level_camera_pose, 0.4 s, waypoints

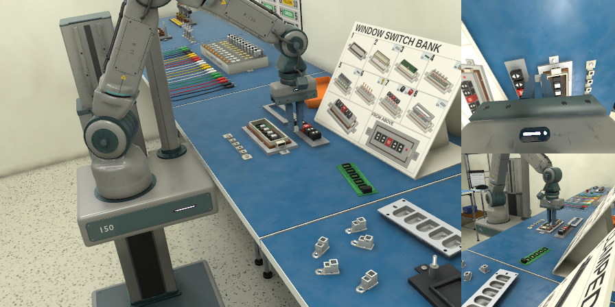R 106 537 1197, -1 100 1, -97 0 -25, 13. Base. Camera 601, -5 45 89, 99 12 0
R526634549499600501403500475013 B500500500

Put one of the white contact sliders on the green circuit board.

R545635523500600500402500483006
